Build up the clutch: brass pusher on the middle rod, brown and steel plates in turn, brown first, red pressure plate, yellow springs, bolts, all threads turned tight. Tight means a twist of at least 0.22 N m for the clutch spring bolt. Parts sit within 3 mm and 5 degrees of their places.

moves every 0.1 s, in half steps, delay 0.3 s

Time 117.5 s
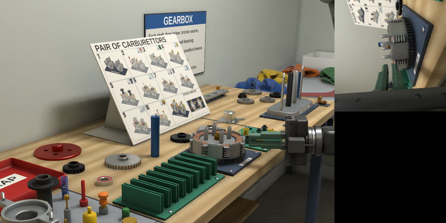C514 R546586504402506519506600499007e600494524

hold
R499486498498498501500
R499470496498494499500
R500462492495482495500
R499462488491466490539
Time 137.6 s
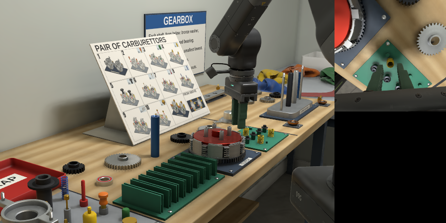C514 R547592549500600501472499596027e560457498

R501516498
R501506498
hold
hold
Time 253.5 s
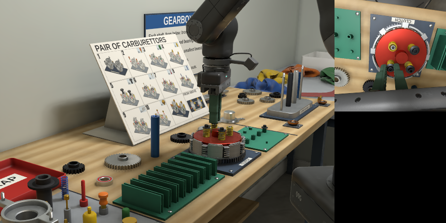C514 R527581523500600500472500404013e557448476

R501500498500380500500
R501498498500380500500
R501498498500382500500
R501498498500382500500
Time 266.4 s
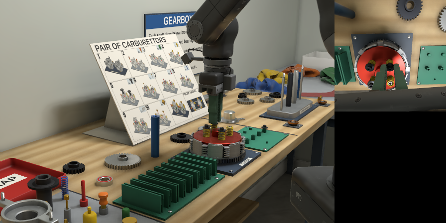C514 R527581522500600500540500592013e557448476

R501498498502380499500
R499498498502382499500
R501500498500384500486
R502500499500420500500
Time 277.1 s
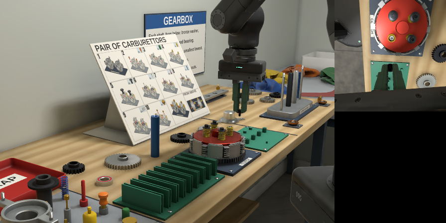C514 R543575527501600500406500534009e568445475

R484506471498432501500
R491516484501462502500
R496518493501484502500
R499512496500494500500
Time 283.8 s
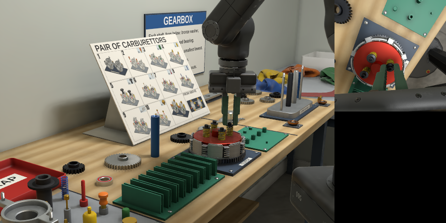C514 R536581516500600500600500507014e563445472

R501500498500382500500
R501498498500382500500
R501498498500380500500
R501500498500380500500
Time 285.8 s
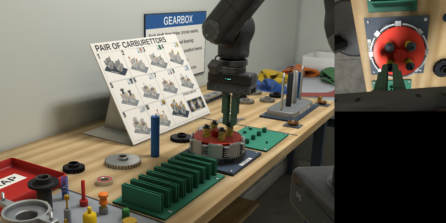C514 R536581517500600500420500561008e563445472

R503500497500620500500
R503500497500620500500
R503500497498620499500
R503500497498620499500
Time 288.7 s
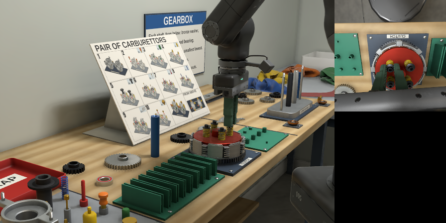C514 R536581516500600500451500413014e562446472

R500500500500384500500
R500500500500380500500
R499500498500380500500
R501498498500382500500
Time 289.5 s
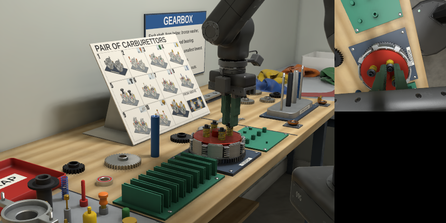C514 R536581517500600500576500434014e562446472

R500500500500380500500
R502498499500380500500
R501498498500382500500
R501498498500382500500
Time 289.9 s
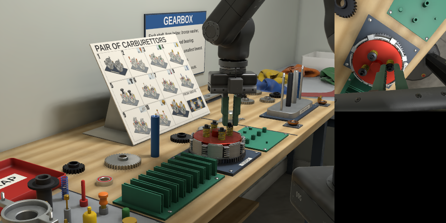C514 R536581516500600500598500519014e562445472

R499500498500380500500
R499500498500380500500
R501500498500380500500
R501498498500380500500
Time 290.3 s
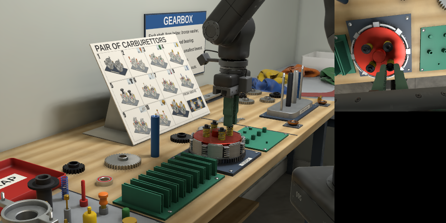C514 R536581516500600500547500588014e563445472

R502498499502382499500
R500498500502382499500
R501500498500380500500
R501500498500388500486
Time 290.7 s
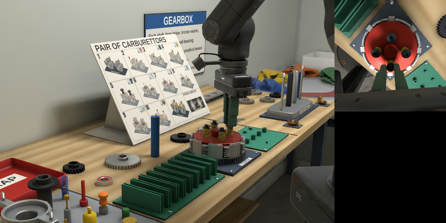C514 R536581516500600500460500592014e563445472

R501498498500430500500
R499498498
R499500498500496500500
hold
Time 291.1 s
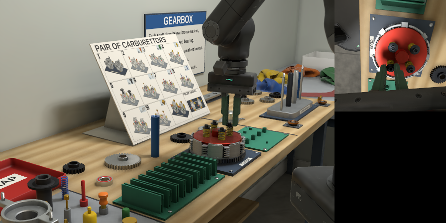C514 R536581516500600500406500533014e562445472

hold
R501500498500510500500
R501500498500550500500
R501500498500594500500
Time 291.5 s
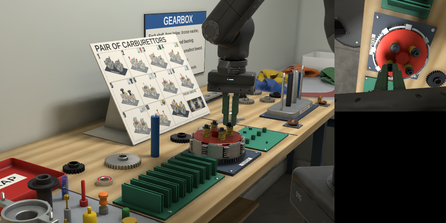C514 R536581517500600500404500528008e562445472

R501500498500616500500
R503500497500620500500
R503500497500620500500
R503500497500618500500
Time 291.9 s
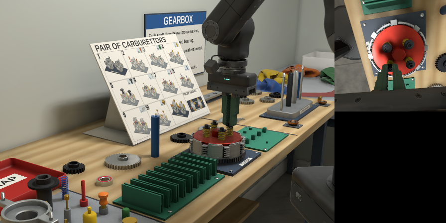C514 R536581517500600500428500569008e563445472

R503500497500618500500
R503500497500620500500
R503500497498620501500
R503500497498620501500
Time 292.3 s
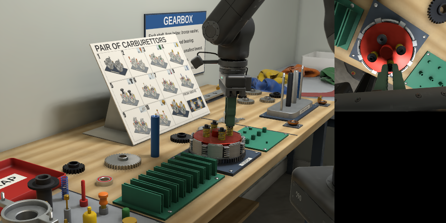C514 R536581517500600500509500600008e563445472

R503500497499620498500
R503500497499620498500
R503500497500620500500
R501500498500618500500
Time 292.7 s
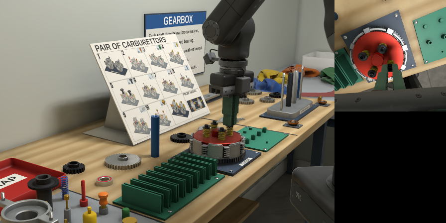C514 R536581517500600500583500555008e563445472

R501500498500618500500
R501500498500620500500
R501500498500620500500
R501500498500620500500
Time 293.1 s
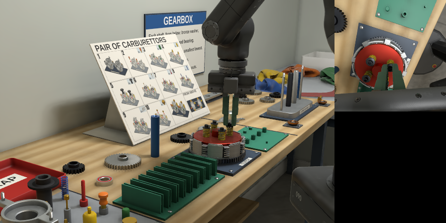C514 R536581517500600500595500470008e562446472

R501500498501620502500
R501500498501620502500
R501500498500620500500
R501500498500610500500
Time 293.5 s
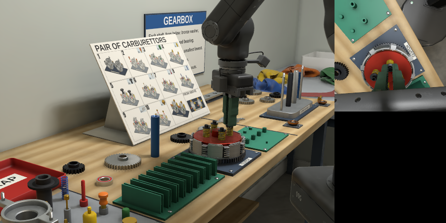C514 R536581517500600500546500411008e562446472

R501500498500568500500
R501500498500526500500
hold
hold
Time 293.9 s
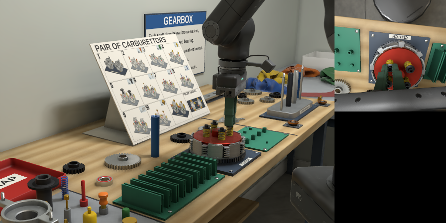C514 R536581517500600500455500410008e563445472

R501500498500500500510
R501500498500500500506
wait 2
R501500498500490500500
R501498498500450500500
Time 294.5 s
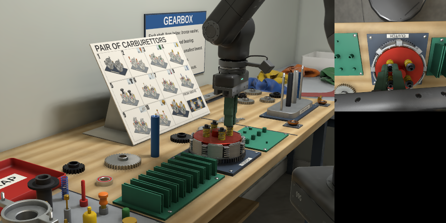C514 R536581517500600500451500413008e562445472

R500498500500406500500
R500498500500384500500
R499500498500380500500
R501500498500382500500
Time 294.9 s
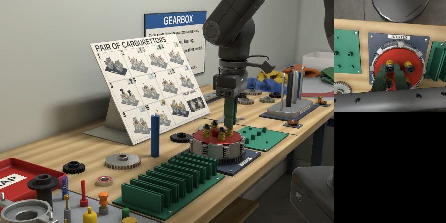C514 R536581516500600500465500406014e562445472

R501500498500382500500
R501498498500380500500
R499498498500380500500
R499498498500380500500
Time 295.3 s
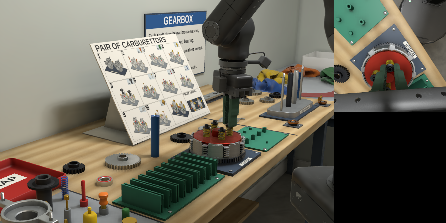C514 R536581516500600500550500413014e562446472

R502500499500380500500
R502500499500380500500
R501500498500382500500
R499498498500382500500
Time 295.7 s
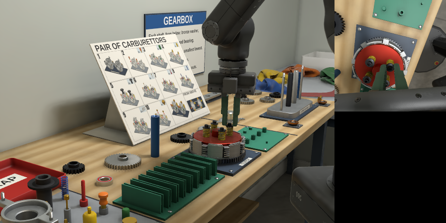C514 R536581516500600500599500485014e562446472

R499498498500380500500
R501500498500380500500
R501500498500380500500
R501498498500380500500
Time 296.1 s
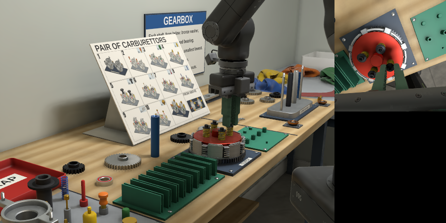C514 R536581516500600500574500568014e562446472

R501498498500382500500
R501500498500382500500
R500500500501380502500
R500498500501380502500
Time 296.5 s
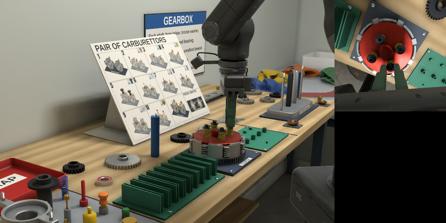C514 R536581516500600500492500600014e562446472

R501498498500388500486
R501500498502430499500
hold
R501500498500496500500
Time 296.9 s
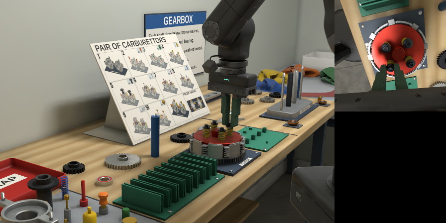C514 R536581517500600500417500557014e562446472

R501500498500508500500
R501500498500550500500
R501500498500596500500
R501500498500616500500
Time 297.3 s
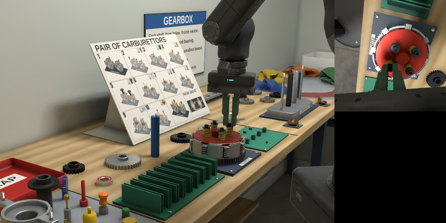C514 R536581517500600500404500528009e562446472

R503500497500618500500
R503500497500618500500
R503500497500620500500
R503500497500620500500
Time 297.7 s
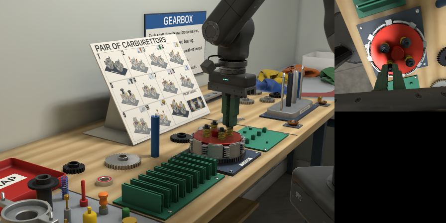C514 R536581517500600500428500569009e562446472

R503500497498620501500
R503500497498620501500
R503500497500620500500
R503500497500620500500
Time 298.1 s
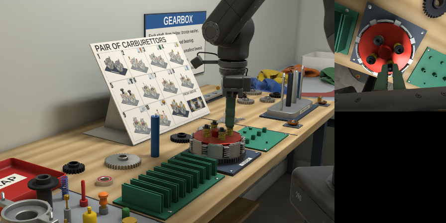C514 R536581517500600501520499598009e562446472

R503500497500620500500
R503500497500620500500
R501500498500618500500
R501500498498618501500
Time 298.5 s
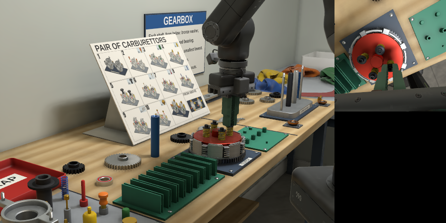C514 R536581517500600501583500555009e562446472

R501500498500620500500
R501500498500620500500
R501500498500620500500
R501500498500620500500
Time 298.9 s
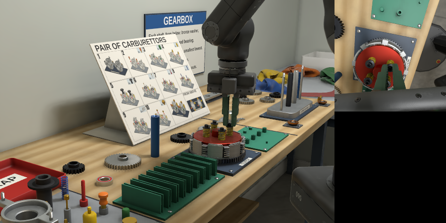C514 R536581517500600500591500459009e562446472

R501500498500620500500
R501500498500618500500
R501500498500610500500
R501500498500570500500
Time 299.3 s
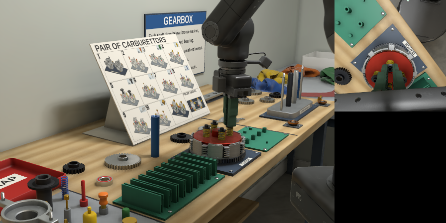C514 R536581517500600500524500403009e562446473

R501500498500526500500
hold
hold
R501500498500500500510
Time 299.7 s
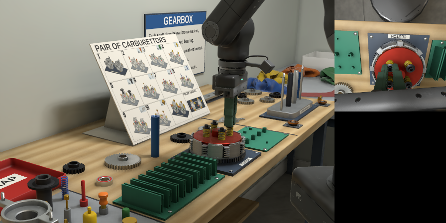C514 R536582517500600500453500412009e562446473

R501500498500500500505
hold
hold
hold
hold
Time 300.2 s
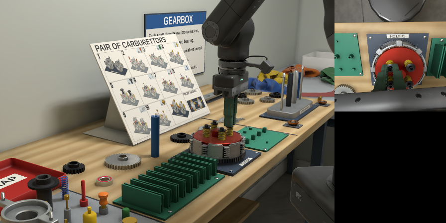C514 R536582516500600500451500413018e562446473

R501498498502492499500
R501498498502450499500
R499498498500406500500
R500498500500384500500
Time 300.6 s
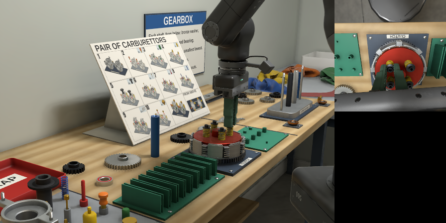C514 R536582516500600500451500413014e562446473

R502500499500380500500
R501500498500380500500
R499498498500382500500
R499498498500382500500
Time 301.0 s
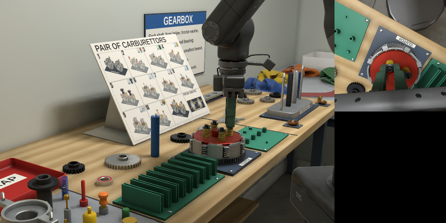C514 R536581516500600500496500400014e562446472

R501500498500380500500
R501500498500380500500
R501498498500380500500
R502498499500380500500
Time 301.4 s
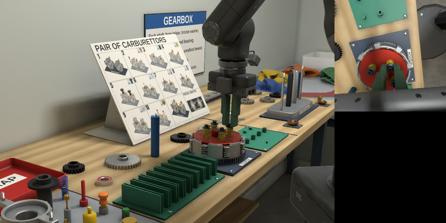C514 R536581516500600500582500443014e562446472

R502500499500382500500
R499500498500382500500
R499498498500380500500
R501498498502380499500
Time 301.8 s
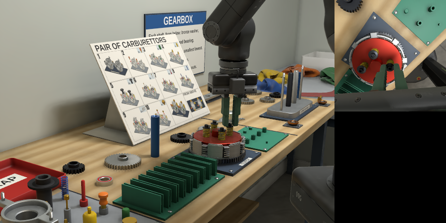C514 R536581516500600500595500530014e562446472

R501500498502380499500
R501500498500380500500
R500498500500382500500
R500498500500382500500
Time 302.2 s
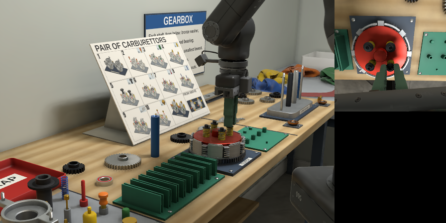C514 R536581516500600500537500593014e562446472

R501500498502380499500
R501500498502380499500
R501498498500388500486
R499498498500430500500
